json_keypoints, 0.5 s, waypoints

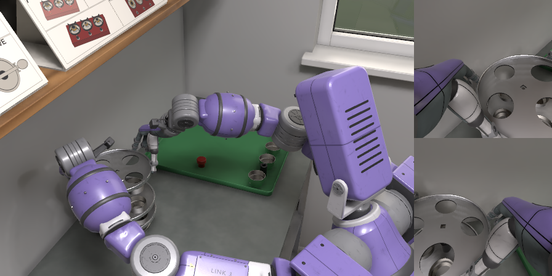R 675 152 196, 5 35 -94, 98 -19 -1, 72, tips 15 -12 123, 15 106 123, 7 43 74, -10 40 66. L 689 314 196, -1 -32 -95, -100 -2 1, 72, tips 15 12 123, 15 -106 124, 6 -44 74, -10 -40 66. Base. Camera -162 727 952, 59 -58 -57, -71 -71 0
{"right": {"points": [668.8, 110.8, 308.6, 630.0, 161.0, 196.8, 720.5, 143.6, 195.6], "thumb": [14.7, -12.2, 122.7], "index": [15.3, 106.5, 123.2], "middle": [6.6, 43.4, 74.1], "ring": [-9.8, 40.2, 65.7]}, "left": {"points": [689.3, 353.0, 309.8, 642.7, 313.4, 196.8, 734.6, 315.2, 195.6], "thumb": [15.1, 12.2, 123.0], "index": [15.2, -105.9, 123.6], "middle": [6.0, -43.6, 74.2], "ring": [-10.1, -40.3, 66.3]}, "base": [0.0, 0.0, 0.000]}

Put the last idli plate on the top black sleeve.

{"right": {"points": [667.0, 116.1, 296.6, 635.0, 165.2, 185.0, 711.2, 151.3, 183.9], "thumb": [23.8, 3.7, 126.9], "index": [19.6, 91.4, 127.3], "middle": [5.8, 44.1, 73.4], "ring": [-9.8, 40.2, 65.2]}, "left": {"points": [688.8, 345.8, 299.1, 648.8, 306.6, 186.1, 726.3, 306.7, 185.2], "thumb": [22.3, -3.6, 126.6], "index": [20.2, -86.9, 128.6], "middle": [6.0, -43.6, 74.3], "ring": [-10.2, -40.2, 66.4]}, "base": [0.1, -0.1, 0.000]}
